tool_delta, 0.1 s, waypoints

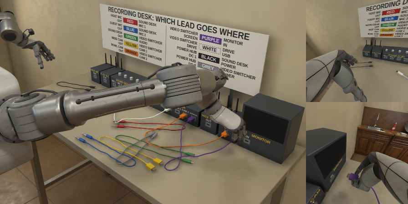R 315 638 972, 31 91 29, 69 0 -72, 7, tips 16 35 134, 17 66 135, 7 49 67, -11 46 60. L -523 516 1451, 42 91 -2, -6 0 -100, 104, tips 9 10 133, 25 -112 135, 6 -113 135, -11 -113 131. Base. Camera 1609, 0 45 89, 100 0 0

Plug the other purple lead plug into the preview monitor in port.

R508500556498500504493t506530488i506471487m500500500r500499500 L499500500500500501500 B500499500
